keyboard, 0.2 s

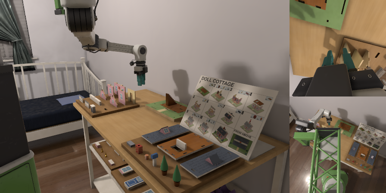R -35 351 1477, 0 100 0, -55 0 -84, 30. Base. Camera 1314, -1 29 96, 100 3 0

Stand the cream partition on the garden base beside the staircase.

> a22 f2 w8 e8
